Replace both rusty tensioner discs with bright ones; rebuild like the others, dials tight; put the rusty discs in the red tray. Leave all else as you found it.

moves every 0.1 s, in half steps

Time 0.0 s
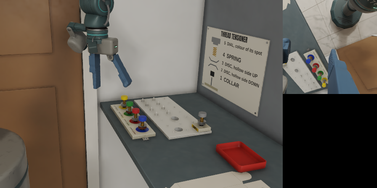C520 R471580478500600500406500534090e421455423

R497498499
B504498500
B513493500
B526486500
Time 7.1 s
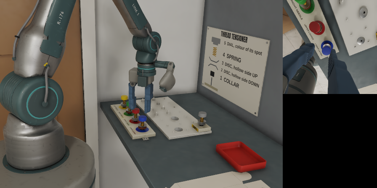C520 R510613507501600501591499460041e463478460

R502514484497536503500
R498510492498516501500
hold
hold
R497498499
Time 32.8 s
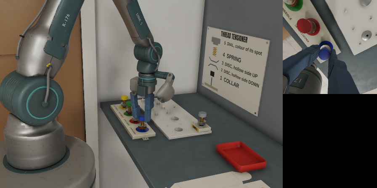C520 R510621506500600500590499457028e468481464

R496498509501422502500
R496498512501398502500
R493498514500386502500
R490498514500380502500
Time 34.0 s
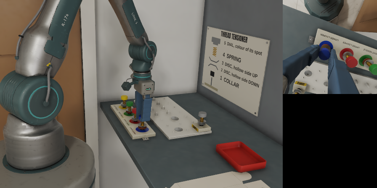C520 R505621510500600500452500588028e466481466

R487498490499382502500
R488498489499382502500
R492498488499382501500
R495498487500382500500
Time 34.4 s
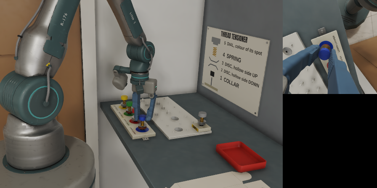C520 R503621508500600500402500519028e465480465

R498498488500382500500
R499498488500382500500
R504498488500382500500
R505498491499382502500
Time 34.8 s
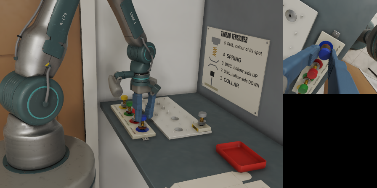C520 R504621505500600501423500436028e465480463

R507498493500382500500
R509498494500382500500
R509498499500382500500
R509498501500382500500
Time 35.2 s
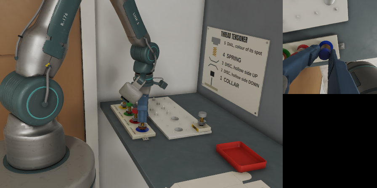C520 R507621504499600500500500400028e466480463

R508498503500392498500
R506498505500408498500
R501498504500438500500
R498498504500472500500
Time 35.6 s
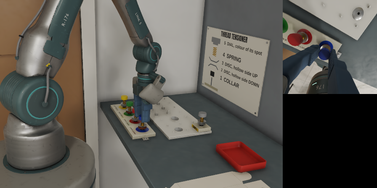C520 R509621504500600500554500416028e467481463

hold
R494498501
R494498501500500500500
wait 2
R494498501500500500510
hold
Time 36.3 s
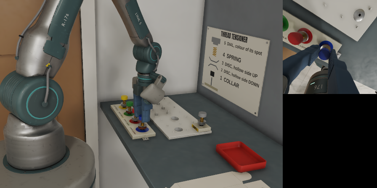C520 R509621504500600500556500417028e467481463

hold
hold
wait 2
R496498499
R498498496
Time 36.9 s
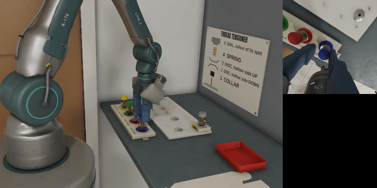C520 R509621504500600500556500417038e467481463

R496498492500528500500
R489498491500576500500
R483498493501610498500
R480498497501620498500
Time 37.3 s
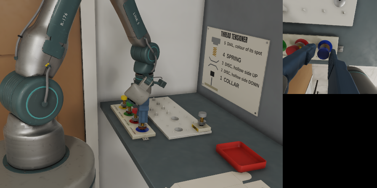C520 R507621503500600500500500400038e466480462

R478498502500620500500
R481498506500620500500
R484498510500620500500
R487496513500620500500
